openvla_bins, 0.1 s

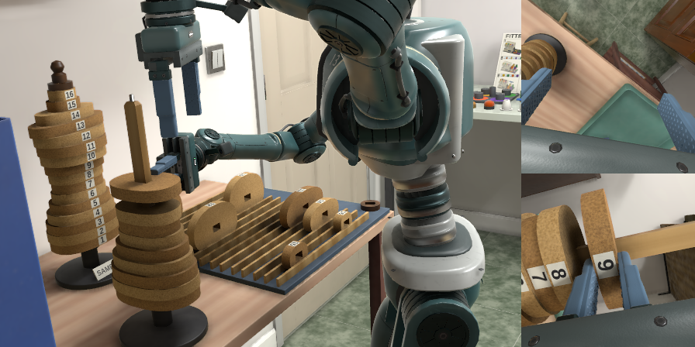R -189 10 1188, -35 32 -88, -8 -95 -31, 21. L -105 -76 865, 8 95 31, -16 32 -94, 110. Base. Camera 654, -8 -95 -31

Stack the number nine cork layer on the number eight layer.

128 128 128 128 128 128 0 128 128 128 128 128 128 255 128 128 128
